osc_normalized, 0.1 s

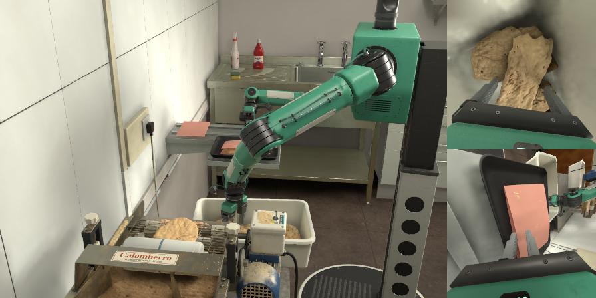R 593 -210 925, -12 73 -67, -12 66 74, 20. L 516 256 728, 1 0 -100, -30 -95 -1, 100. Base. Camera 79 1673 1680, 29 -87 -39, -95 -31 -1

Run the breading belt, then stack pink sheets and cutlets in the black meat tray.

[0.000, 0.000, 0.000, 0.000, 0.000, 0.000, 0.64, 0.000, 0.001, -0.030, 0.000, 0.000, 0.000, -0.83, 0.000, 0.000, 0.000]
